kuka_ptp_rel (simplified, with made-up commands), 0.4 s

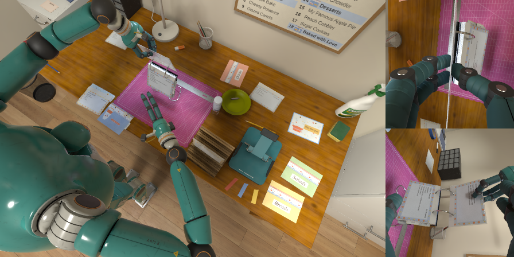R joints 24 80 -34 131 -26 10 102, 396 -126 283, 45 88 -15, 17 8 98, 120, tips 0 -69 145, 12 68 147, -12 68 146. L joints 86 30 -42 77 66 -92 58, 593 9 327, 35 -25 -90, -94 -7 -34, 0, tips 0 9 145, 12 -4 146, -12 -4 146. Torso joints 484. Base. Camera 218 -457 948, 28 20 -94, 55 -83 -1

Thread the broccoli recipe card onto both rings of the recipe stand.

R: PTP_REL {A1 0.19, A2 0.06, A3 -0.21, A4 0.15, A5 -0.05, A6 -0.21, A7 0.07}
R: GRIP(120.2)
L: PTP_REL {A1 -1.48, A2 1.44, A3 0.27, A4 4.13, A5 -0.47, A6 0.03, A7 1.26}
L: GRIP(0.2)
